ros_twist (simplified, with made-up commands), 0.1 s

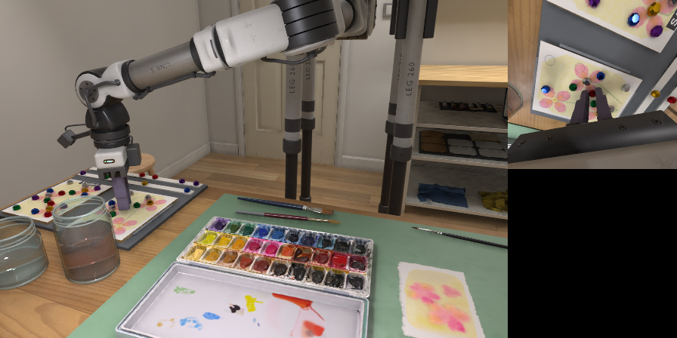R 637 -393 28, -1 1 -100, -89 -46 1, 13. Base. Camera 1180 48 350, -88 -28 -37, -29 96 -3

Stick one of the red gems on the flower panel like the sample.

twist: {linear: {x: 0.000, y: 0.000, z: 0.000}, angular: {x: 0.00, y: 0.00, z: 0.00}}
gripper: {position: 0.028}
cmd_vel: {linear: {x: 0.000, y: 0.000}, angular: {z: 0.00}}
